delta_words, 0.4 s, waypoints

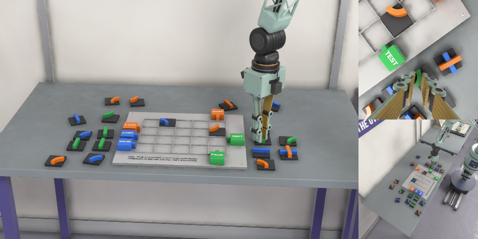R 275 890 1647, 0 100 0, 74 0 67, 16. Base. Camera 926, 0 45 89, 100 0 0

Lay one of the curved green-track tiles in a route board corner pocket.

R left 30 up 50 near 15 close 16 B500500500
